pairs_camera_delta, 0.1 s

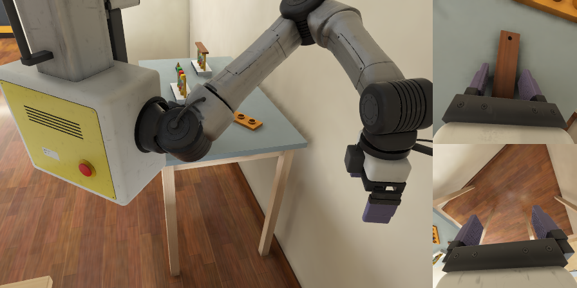R 267 84 503, 10 79 61, -17 61 -77, 94. L -86 -68 1176, 39 24 89, 81 37 -45, 58. Base. Camera 658, 5 -81 -58

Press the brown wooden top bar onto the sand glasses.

L: position x=+1 y=+0 z=+0 grip=-32 | base forward=+0 left=+0 turn_left=+0.0
